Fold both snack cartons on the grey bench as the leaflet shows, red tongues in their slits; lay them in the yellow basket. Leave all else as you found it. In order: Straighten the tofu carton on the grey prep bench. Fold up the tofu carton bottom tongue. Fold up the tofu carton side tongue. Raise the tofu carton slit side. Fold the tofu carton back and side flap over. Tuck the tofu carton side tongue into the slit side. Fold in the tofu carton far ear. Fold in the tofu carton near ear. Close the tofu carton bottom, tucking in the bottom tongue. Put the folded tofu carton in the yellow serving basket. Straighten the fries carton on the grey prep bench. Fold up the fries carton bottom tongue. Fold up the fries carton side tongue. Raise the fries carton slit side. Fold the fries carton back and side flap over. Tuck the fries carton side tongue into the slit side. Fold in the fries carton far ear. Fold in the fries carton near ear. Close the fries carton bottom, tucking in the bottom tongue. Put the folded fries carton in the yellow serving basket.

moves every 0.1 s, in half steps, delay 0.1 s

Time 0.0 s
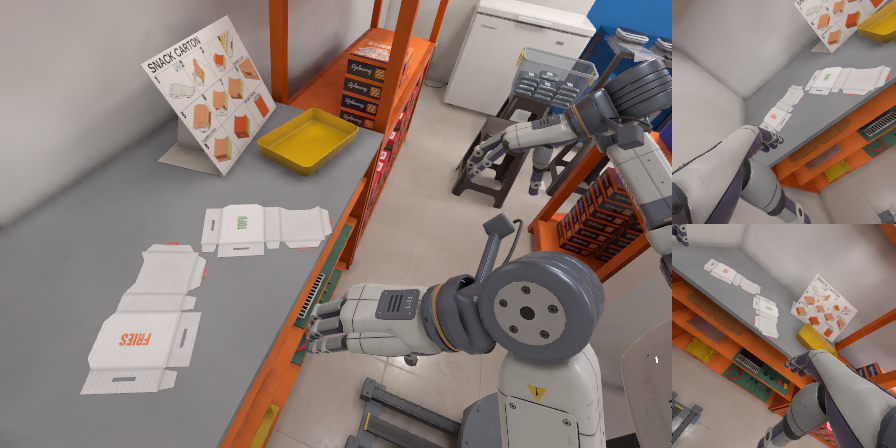C547 R592591370500600500406500535096t515488623i521606624m504606625r487607622l472604602e669578414 L522599292500600500594500465096t515512623i521394624m504394625r487393622l472396602e563604222

hold
R500496500 L500496500
R500484500e500484500 L500484500e500484500
R500466500e500466500 L500466500e500466500
R502452499e500454500 L502452499e500454500
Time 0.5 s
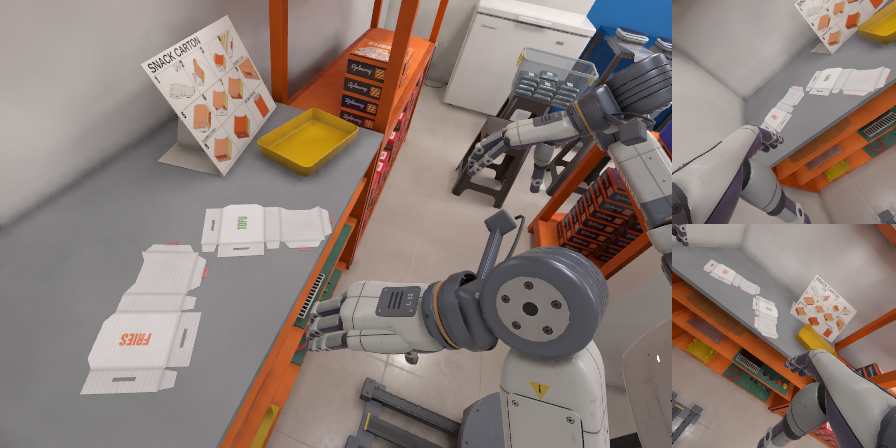C547 R592588370500600500406500535096t515488623i521606624m504606625r487607622l472604602e669577414 L522597292500600500594500465096t515512623i521394624m504394625r487393622l472396602e563602222

R502444499e499450498 L502444499e499448503
R500450500e499454498 L500448500e499452503
R498458501e500458500 L498458501e500458500
R498460501e500460500 L498462501e500460500
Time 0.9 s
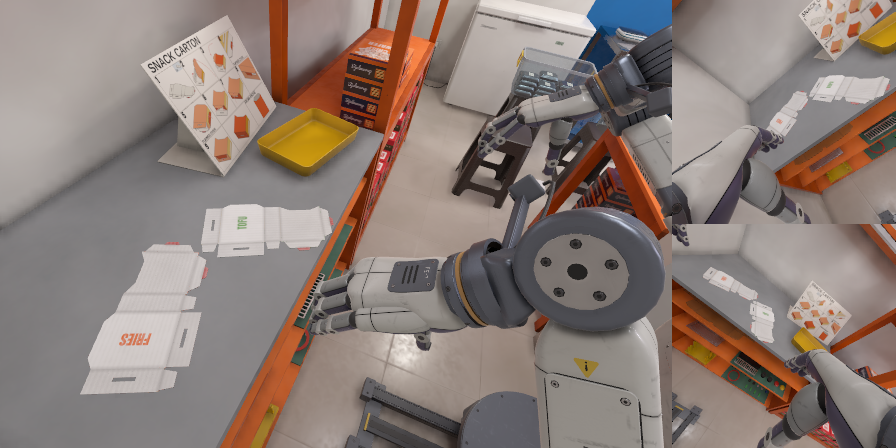C547 R592578370500600500406500534096t515488623i521606624m504606625r487607622l472604602e669567414 L522586292500600500594500465096t515512623i521394624m504394625r487393622l472396602e563592222

R500460500e500460500 L500460500e500460500
R500462500e500460500 L502460499e500460500
R500460500e500460500 L500460500e499460498
R500466500e501462502 L500468500e501464497
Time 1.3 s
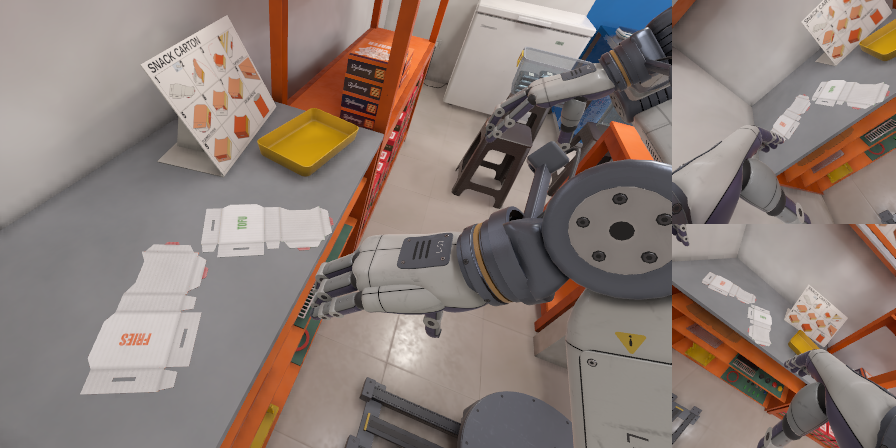C547 R592569370500600500406500535096t515488623i521606624m504606625r487607622l472604602e669559414 L522578292500600500594500465096t515512623i521394624m504394625r487393622l472396602e563584223

R500480500e502474503 L500482500e500476496
hold
R500502500
hold
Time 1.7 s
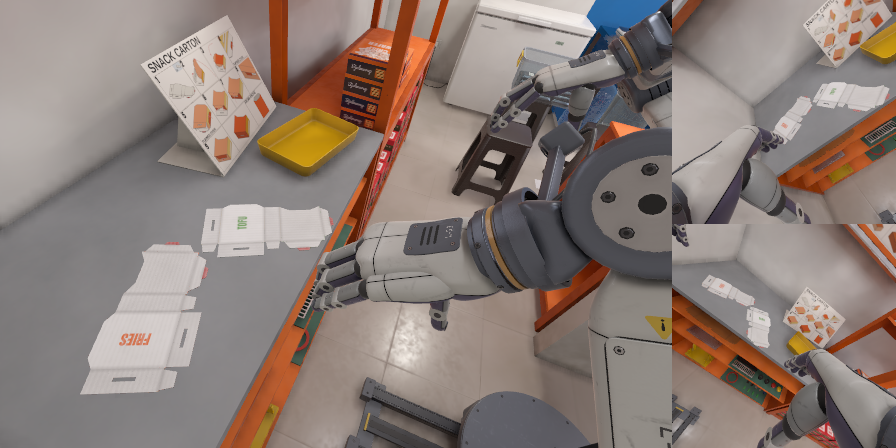C547 R592566370500600500406500535096t515488623i521606624m504606625r487607622l472604602e669553415 L522575292500600500594500466096t515512623i521394624m504394625r487393622l472396602e563579222

hold
L500498500
B501500500
B507500499
B517500496
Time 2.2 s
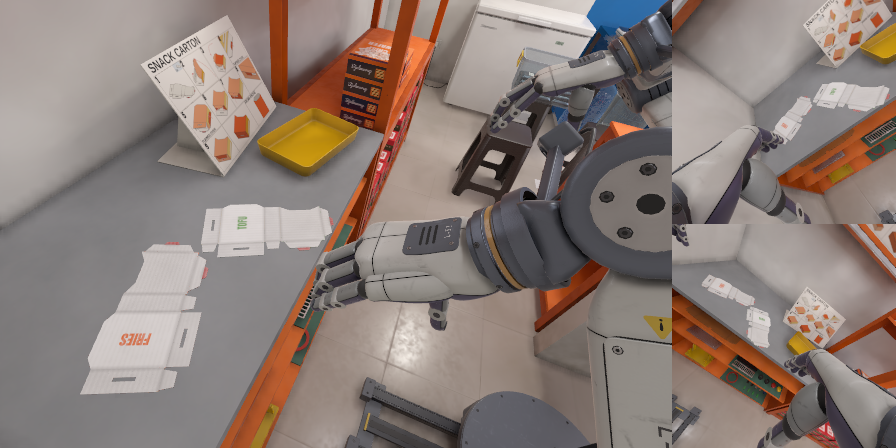C547 R592566370500600500406500535096t515488623i521606624m504606625r487607622l472604602e669553415 L522574292500600500594500465096t515512623i521394624m504394625r487393622l472396602e563579222

B528500494
B539500492
B548500490
B554500489
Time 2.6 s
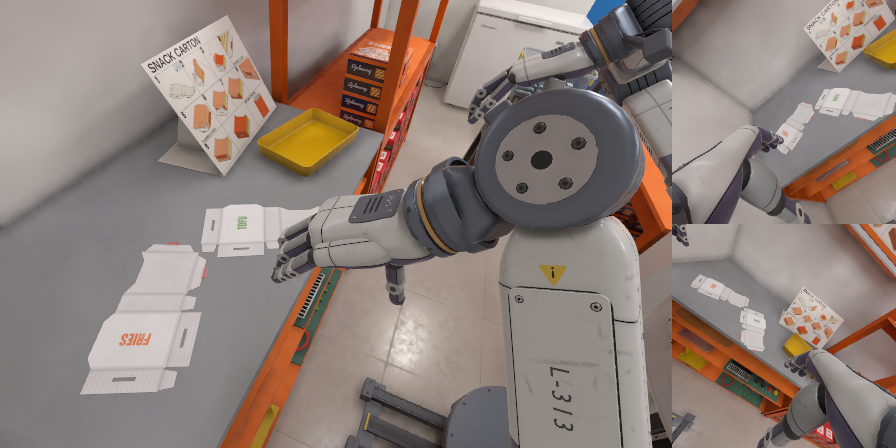C547 R581566377500600500407500536096t515488623i521606624m504606625r487607622l472604602e661553419 L509574300500600500593500464096t515512623i521394624m504394625r487393622l472396602e551579228

B559501488
B563502487
B565502487
B564503487
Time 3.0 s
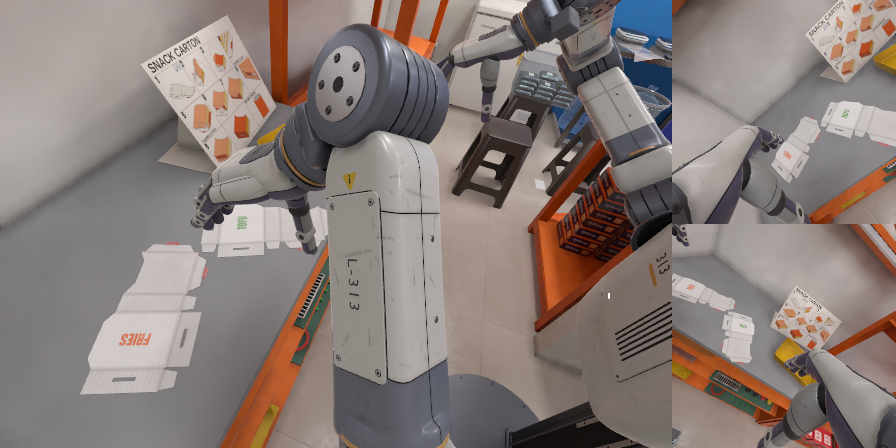C547 R562566388500600500408500540096t515488623i521606624m504606625r487607622l472604602e642553428 L488574314500600500592500460096t515512623i521394624m504394625r487393622l472396602e525579242

B563504487
B558504487
B552504489
B543504491
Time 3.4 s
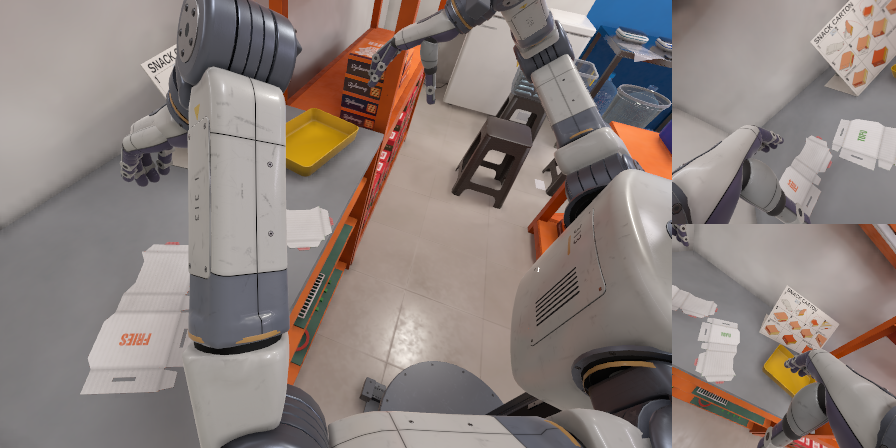C547 R538566403500600500410500544096t515488623i521606624m504606625r487607622l472604602e621553438 L460575331500600500590500456096t515512623i521394624m504394625r487393622l472396602e497579256

B534503493
B519502495
B505501497
hold
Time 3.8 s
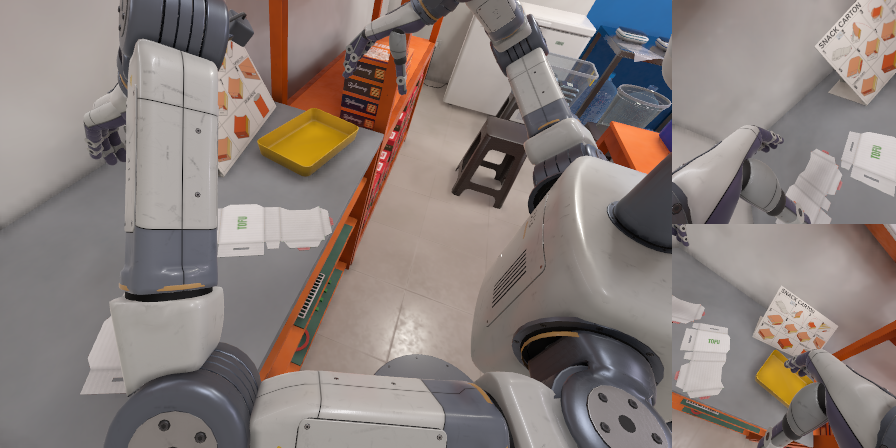C547 R527566409501600500411501545096t515488623i521606624m504606625r487607622l472604602e610553443 L448575339501600500589499455096t515512623i521394624m504394625r487393622l472396602e482579264

hold
hold
hold
hold
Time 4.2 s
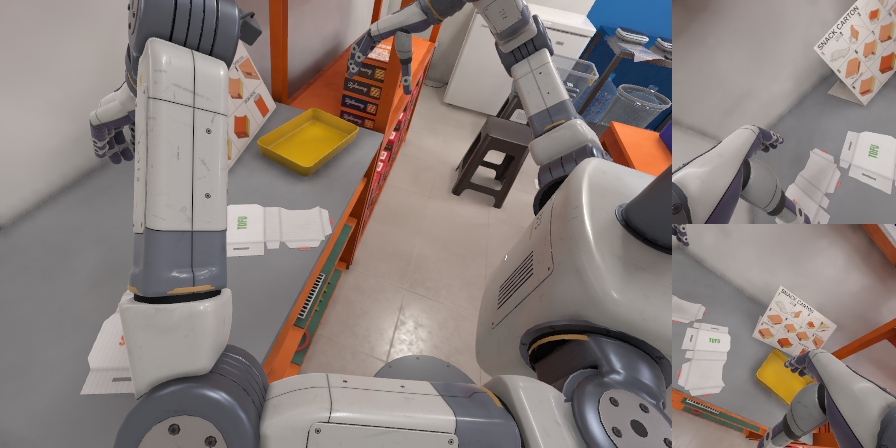C547 R529566408500600500411500545096t515488623i521606624m504606625r487607622l472604602e611553443 L450574339500600500589500455096t515512623i521394624m504394625r487393622l472396602e483579264

L502498499
hold
hold
hold
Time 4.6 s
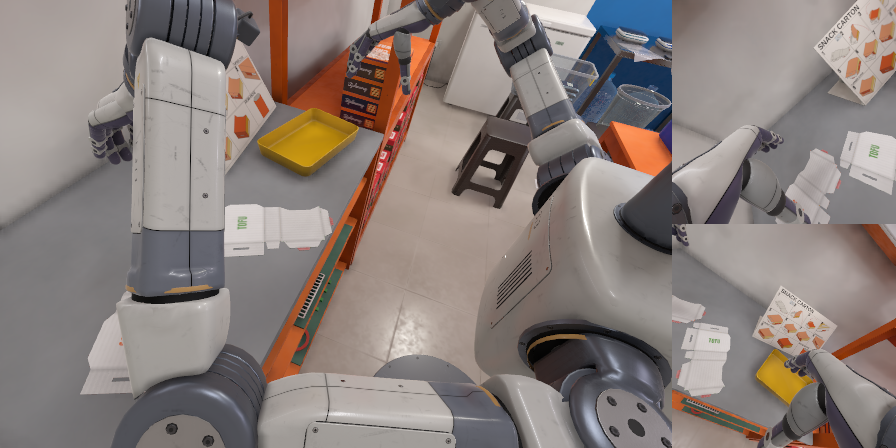C547 R529566408500600500411500545096t515488623i521606624m504606625r487607622l472604602e611553443 L450574339500600500589500455096t515512623i521394624m504394625r487393622l472396602e483579264

hold
hold
Lt514491502i501494498m500497500
Lt545464498i502482491m500486497r499494498l499499499
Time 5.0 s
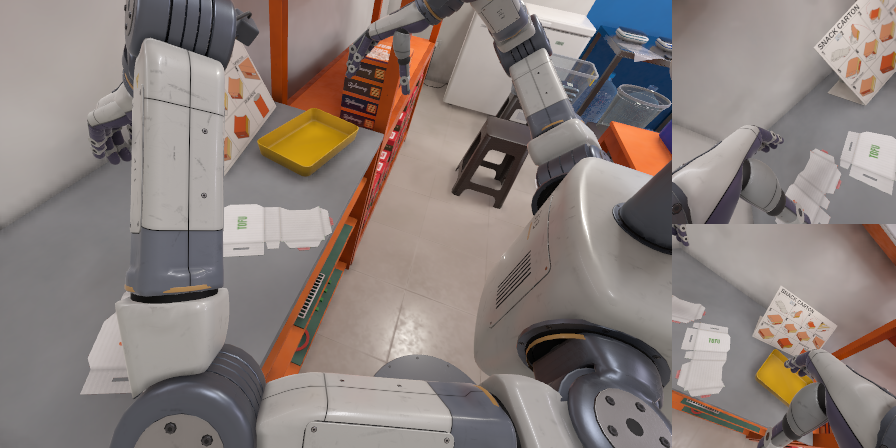C547 R529566408500600500411500545096t515488623i521606624m504606625r487607622l472604602e611553443 L450574339500600500589500455096t515512623i521394624m504394625r487393622l472396602e483579264

Lt559434481i504473484m500477494r498484493l497496498
Lt541414461i505470477m500466485r496469483l493489492
Lt502418453i503480483m500472484r496475485l489481483
Lt481446468i502489489m500478484r497480484l492487488
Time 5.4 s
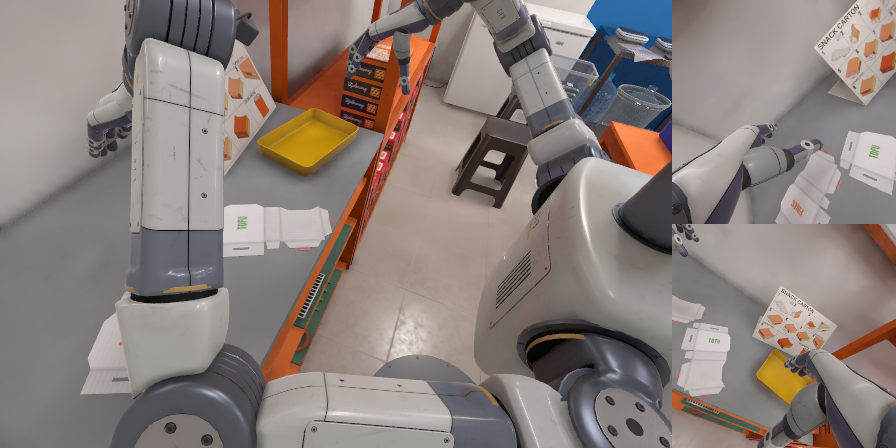C547 R529566408500600500411500545096t515488623i521606624m504606625r487607622l472604602e611553443 L450574339500600500589500455057t580436598i526365606m504363615r485369610l467389598e483579264

Lt481476486i501496495
Lt490495500i501500500m501502502r500496495l499500500
Lt494505508i502510509m501543523r501520514l499505504
Lt490513515i502521515m501594508r504575518l505540516
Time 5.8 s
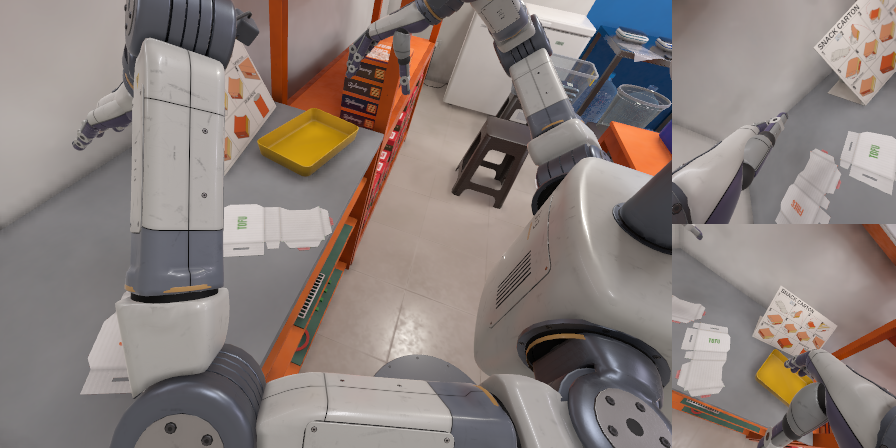C547 R529566408500600500411500545096t515488623i521606624m504606625r487607622l472604602e611553443 L450574339500600500589500455027t559399577i527362603m504352608r483357600l462381590e483579264

Lt482519516i502519513m501602461r507602481l514575497
Lt480517510i501518509m501565441r506579445l516572463
Lt484509504i501508503r504533447l505541451
Lt492503498i500506501l505508468
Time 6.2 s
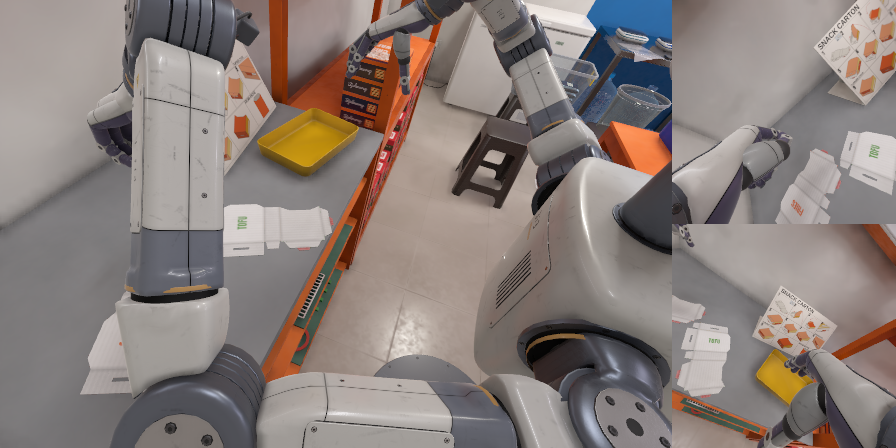C547 R529566408500600500411500545096t515488623i521606624m504606625r487607622l472604602e611553443 L450574339500600500589500455000t541416594i528387621m505460582r489460588l473455589e483579264

Lt498503501i500498498m500500494r500500493l504499491
Lm500499496r500499495l501499496
Rt515509502i501506498m500502500 Lt500503502
Rt545536498i502518491m500514497r499507498l499501499 Ll500500498
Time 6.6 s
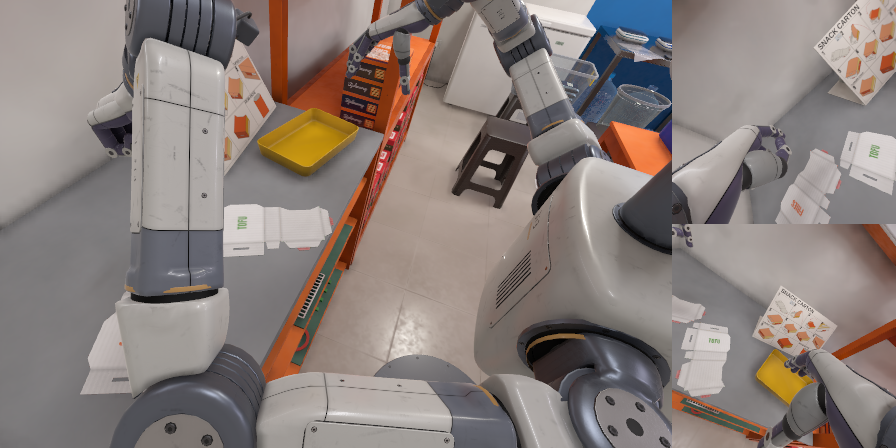C547 R529566408500600500411500545096t515488623i521606624m504606625r487607622l472604602e611553443 L450574339500600500589500455000t533421594i528390621m506460565r490463560l478463556e483579264

Rt559566481i504527484m500523494r498516493l497504498 Ll500500499
Rt541586461i505530477m500535485r496531482l493511492
Rt502582453i503520483m501529484r496525485l489519483
Rt480554468i502511489m501518487r497520484l492513488
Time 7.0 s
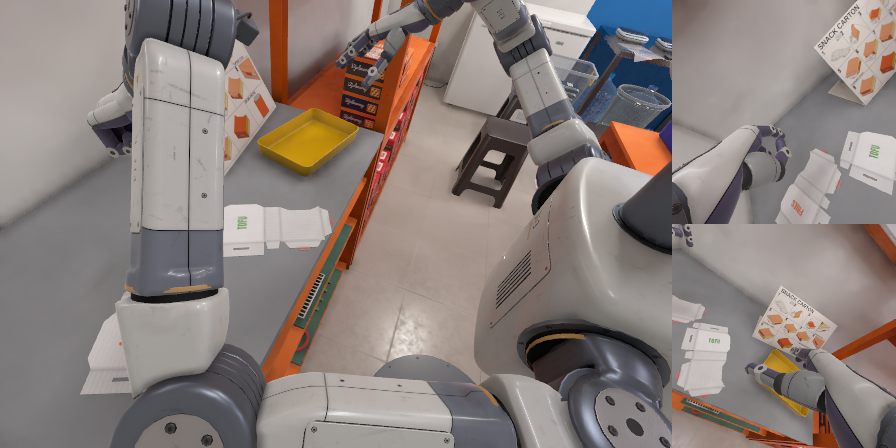C547 R529566408500600500411500545058t580564598i526635606m504638615r485631610l467611598e611553443 L450574339500600500589500455000t533422595i529390621m506459564r490463559l478463555e483579264

Rt481524486i501504495m500509492
Rt490505500i501500500m500498502
Rt494494509i501490509m500460520r501479515l499495504
Rt490487515i502479515m500407507r505425518l505460516
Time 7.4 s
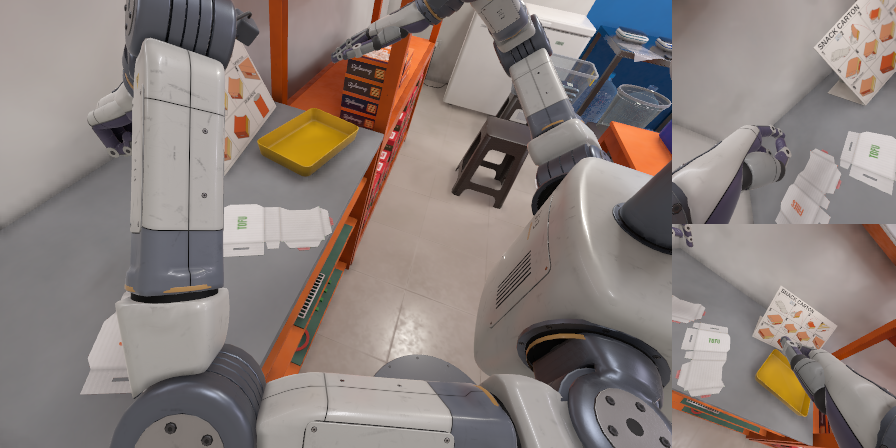C547 R529566408500600500411500545027t559601577i527638603m504647608r482643599l461619590e611553443 L450574339500600500589500455000t533422595i529390621m506459564r490463559l478463555e483579264

Rt482481515i503481513m501399461r507397481l514425497
Rt480485510i501482510m501435442r506422445l516427462
Rt484491505i500489505r503467447l505459450
Rt492497499l506492466
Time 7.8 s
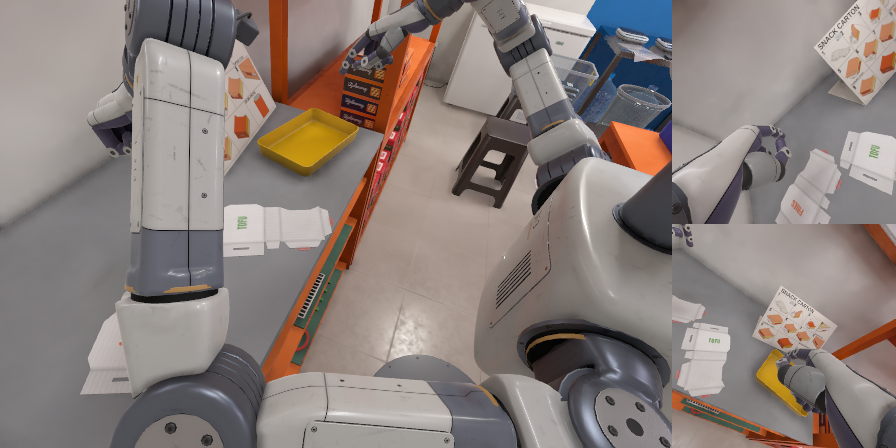C547 R529566408500600500411500545000t538583594i529615620m505540575r490537575l473537576e611553443 L450574339500600500589500455000t533422595i529390621m506459564r490463559l478463555e483579264

Rt497497500m500500493r500500493
Rt500497502m500501495r500501495l501502496
Rt500497502l500501498 Le500514514
Rt500498500e500500500 Le500530531
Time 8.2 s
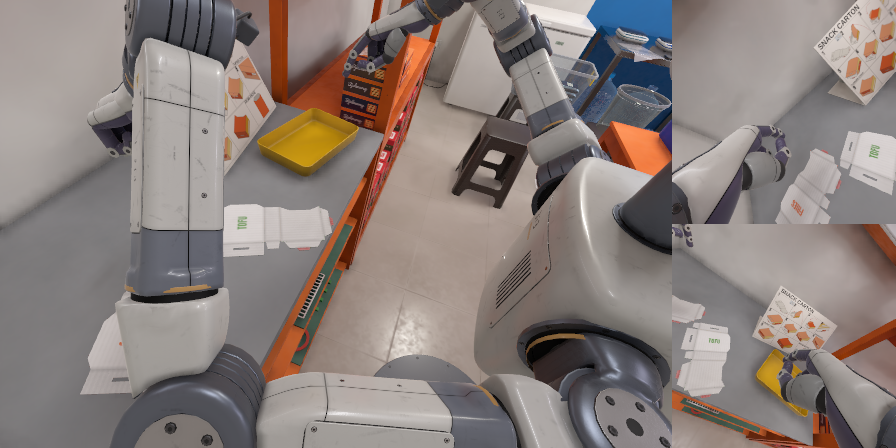C547 R529566408500600500411500545000t533579595i529610621m505540565r490537560l478537555e611553443 L450574339500600500589500455000t533422595i529390621m506459564r490463559l478463555e483579264

Le503540538
Le504536545
Le506534543
hold
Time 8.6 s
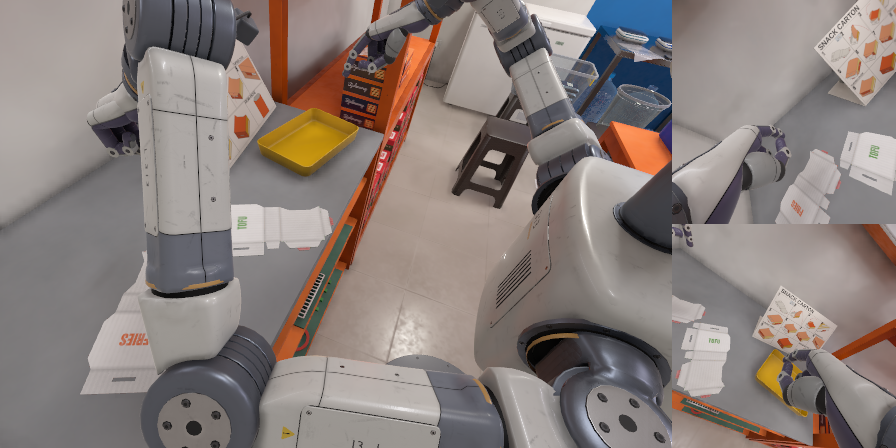C547 R529566408500600500411500545000t533578594i529610621m505540564r490537559l478537554e611553443 L450574339500600500589500455000t533422595i528390621m506459564r490463559l478463555e483586271

hold
hold
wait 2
R498504494496500500500
R495512484488498500500
